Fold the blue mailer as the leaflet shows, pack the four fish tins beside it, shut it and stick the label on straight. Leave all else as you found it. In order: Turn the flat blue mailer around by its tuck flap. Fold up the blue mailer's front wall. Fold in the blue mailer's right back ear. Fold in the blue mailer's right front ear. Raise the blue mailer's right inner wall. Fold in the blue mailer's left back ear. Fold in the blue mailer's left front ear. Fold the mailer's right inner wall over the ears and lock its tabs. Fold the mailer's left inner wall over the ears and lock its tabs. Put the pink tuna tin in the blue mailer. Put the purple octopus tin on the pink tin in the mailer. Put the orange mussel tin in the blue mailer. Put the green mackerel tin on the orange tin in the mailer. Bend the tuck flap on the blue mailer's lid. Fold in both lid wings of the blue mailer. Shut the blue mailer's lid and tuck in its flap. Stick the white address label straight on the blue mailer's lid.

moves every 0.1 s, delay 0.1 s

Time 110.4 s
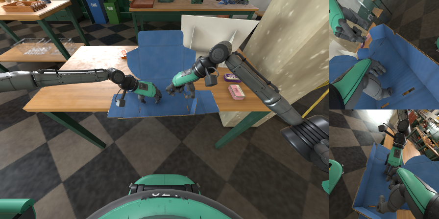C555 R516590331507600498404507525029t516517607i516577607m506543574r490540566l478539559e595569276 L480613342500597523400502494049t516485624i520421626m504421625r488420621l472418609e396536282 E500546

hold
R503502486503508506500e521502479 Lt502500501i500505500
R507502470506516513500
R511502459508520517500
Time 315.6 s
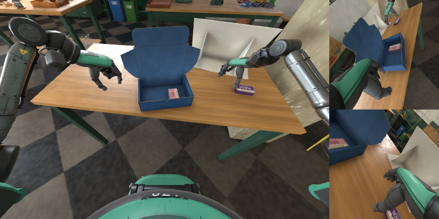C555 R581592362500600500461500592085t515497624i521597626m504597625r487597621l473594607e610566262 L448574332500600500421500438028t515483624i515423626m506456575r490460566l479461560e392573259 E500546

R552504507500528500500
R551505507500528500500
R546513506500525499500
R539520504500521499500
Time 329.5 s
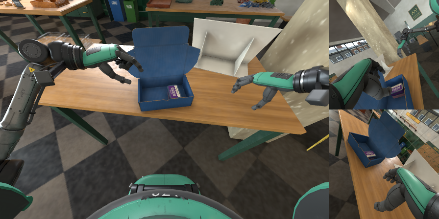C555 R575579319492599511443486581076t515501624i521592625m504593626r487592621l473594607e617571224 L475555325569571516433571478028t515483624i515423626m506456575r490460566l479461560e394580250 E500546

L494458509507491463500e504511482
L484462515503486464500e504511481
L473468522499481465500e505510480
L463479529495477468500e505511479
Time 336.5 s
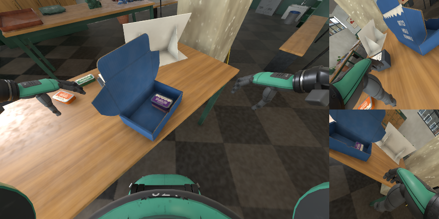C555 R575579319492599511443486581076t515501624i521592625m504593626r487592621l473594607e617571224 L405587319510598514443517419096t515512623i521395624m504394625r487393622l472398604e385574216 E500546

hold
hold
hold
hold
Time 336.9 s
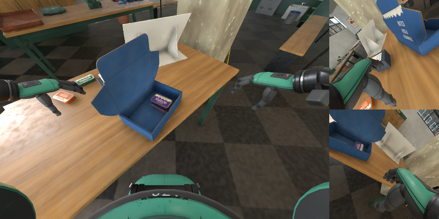C555 R575579319492599511443486581076t515501624i521592625m504593626r487592621l473594607e617571223 L405587319510598514443517419096t515512623i521395624m504394625r487393622l472398604e385574216 E500546

hold
hold
hold
hold
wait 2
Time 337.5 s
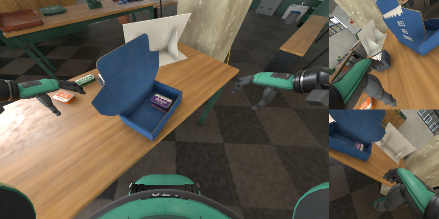C555 R575579319492599511443486581076t515501624i521592625m504593626r487592621l473594607e617571224 L405587319510598514443517419096t515512623i521395624m504394625r487393622l472398604e385574216 E500546

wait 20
L483503512498497501500t500493501i500507501m500503500r500503500l500503502
L466506524496494502500t500491501i500509501m500506500r500505500l500504502
L455507532495492502500r500505500
L455508533496492502500m500506500r500505500
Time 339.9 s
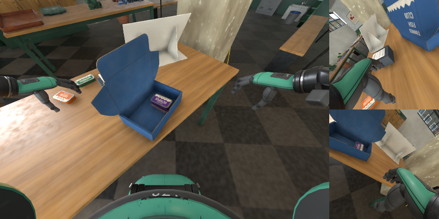C555 R575579319492599511443486581076t515501624i521592625m504593626r487592621l473594607e617571224 L394589326507599510448513415088t515504624i521403625m504399625r488398622l472402606e381569223 E500546

L456508533496492503500r500505500
L456508532496492503500m500503500
L455507532496492503500
L455509531496492503500
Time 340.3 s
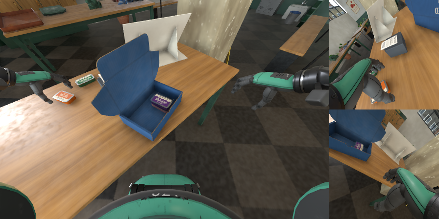C555 R575579319492599512443486581076t515501624i521592625m504593626r487592621l473594607e617571224 L376593339504600504457505410085t515503624i521404625m504403625r488402622l472402606e377559236 E500546

L460516528497493503500
L469523523497494502500
L482518514498496502500
hold
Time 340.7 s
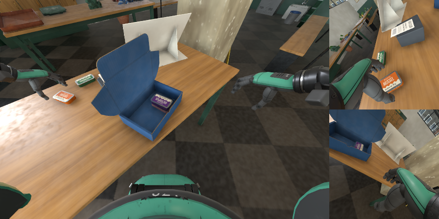C555 R575579319492599511443486581076t515501624i521592625m504593626r487592621l473594607e617571223 L363599347502600499465500406085t515503624i521404625m504403625r488403622l472402606e380560248 E500546

hold
hold
L500500500
hold
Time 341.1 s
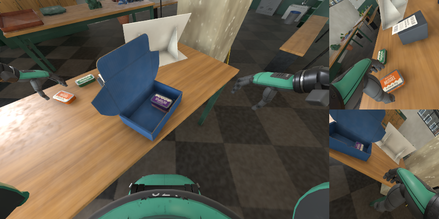C555 R575579319492599511443486581076t515501624i521592625m504593626r487592621l473594607e617571224 L363600348500600500465500406085t515503624i521404625m504403625r488403622l472402606e380560249 E500546

L500500501
L500500501
L500500501
hold
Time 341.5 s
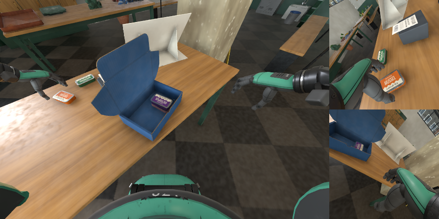C555 R575579319492599511443486581076t515501624i521592625m504593626r487592621l473594607e617571224 L363600348500600500465500406085t515503624i521404625m504403625r488403622l472402606e380560249 E500546

hold
hold
L499513503500496500500
L498526505500493500500
L499536504500494500500
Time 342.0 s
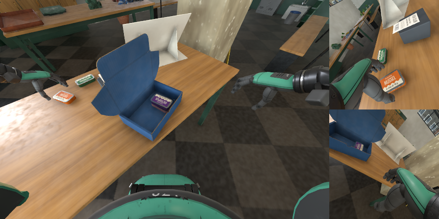C555 R575579319492599511443486581076t515501624i521592625m504593626r487592621l473594607e617571224 L363605349500600500469500405085t515503624i521404625m504403625r488403622l472402606e381562249 E500546

L499533502
L500522500500499500500
hold
L500500500
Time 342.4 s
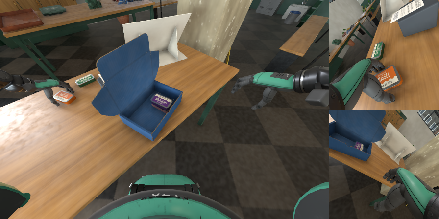C555 R575579319492599511443486581076t515501624i521592625m504593626r487592621l473594607e617571223 L362614350501600500472500404085t515503624i521404625m504403625r488403622l472402606e383565250 E500546

hold
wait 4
L501498500
hold
L500499499
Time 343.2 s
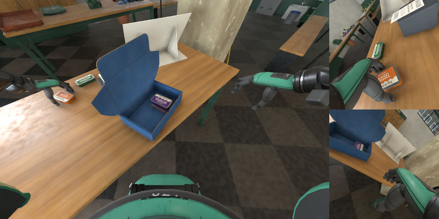C555 R575579319492599511443486581076t515501624i521592625m504593626r487592621l473594607e617571223 L363613350500600500472500404085t515503624i521404625m504403625r488403622l472402606e383565250 E500546

hold
hold
Lt500493500i500506500m500506500r500505500
hold
Lt500494500i500506500m500505500r500505500
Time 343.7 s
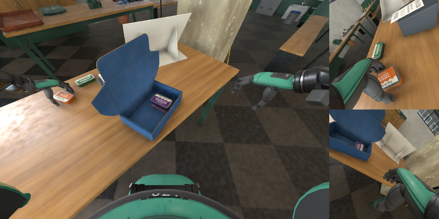C555 R575579319492599511443486581076t515501624i521592625m504593626r487592621l473594607e617571223 L362614349500600500472500404078t515500624i521407625m504406625r488405622l472402606e383565249 E500546

Lt500494500i500506500m500505500r500505500
Lt500494500i500506500m500505500r500505500
Lt500494500i500506500m500505500r500505500l500498499
Lt500495500i500506500m500505500r500505500l500497499
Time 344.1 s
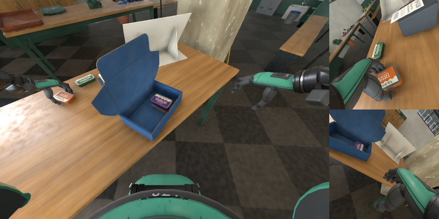C555 R575579319492599511443486581076t515501624i521592625m504593626r487592621l473594607e617571223 L362614349500600500472500404064t515492624i521415625m504413625r488412622l472402606e383565249 E500546

Lt500495500i500505500m500505500r500505500l500497498
Lt500496500i500501500m500505500r500505500l500498499
Lt500501500i500499500m500505500r500501500
Lt500495500i500503500m500501500l500501501
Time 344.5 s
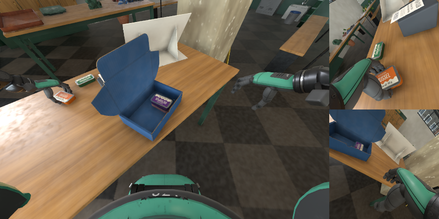C555 R575579319492599511443486581076t515501624i521592625m504593626r487592621l473594607e617571223 L362614349500600500472500404057t515490624i521418625m504417625r488416622l472400605e383565249 E500546

L500500500t500486499i500507500m500502500r500501500l500501500
Lt501477497i500511499m500504499r500503500
Lt501477497i500511499l500498499
Li500513499m500507499l500512505
hold
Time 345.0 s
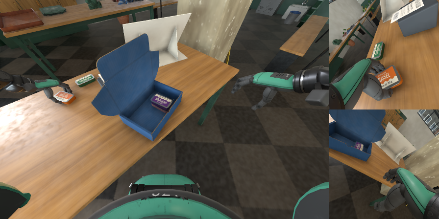C555 R575579319492599511443486581076t515501624i521592625m504593626r487592621l473594607e617571224 L362614350500600500472500404054t516488624i521419625m504417625r487416622l472400604e383565250 E500546

Ll500498499
Lt500478497r500503500l500502501
hold
L500497500
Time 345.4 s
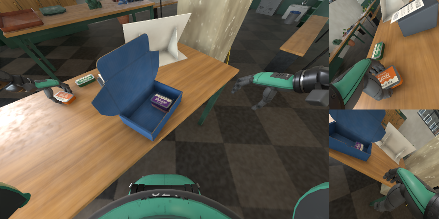C555 R575579319492599511443486581076t515501624i521592625m504593626r487592621l473594607e617571224 L362614350500600500472500404054t516488624i521419625m504418625r487417622l472408608e383565250 E500546

L500484500
L500468500l500499500
L500458500
L500459500
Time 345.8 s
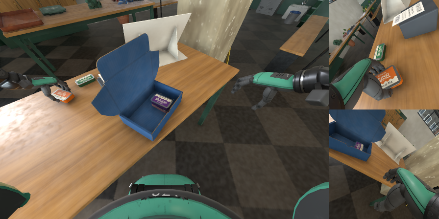C555 R575579319492599511443486581076t515501624i521592625m504593626r487592621l473594607e617571223 L363606349500600500472500404054t516488624i521419626m504418625r487417622l472411609e381562249 E500546

L500473500
L500488500
L500499499500500500500
hold
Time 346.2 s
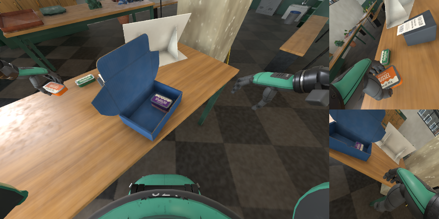C555 R575579319492599511443486581076t515501624i521592625m504593626r487592621l473594607e617571223 L363597350500600500472500404054t516488624i521419626m504418625r487417622l472411609e380560249 E500546

hold
hold
L500500500 B498498501
B493492505
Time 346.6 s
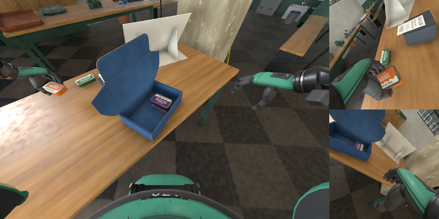C555 R575579319492599511443486581076t515501624i521592625m504593626r487592621l473594607e617571223 L362597349500600500472500404054t516488624i521419626m504418625r487417622l472411609e380560249 E500546

B486484512
B479475519
B473468524
B469463527
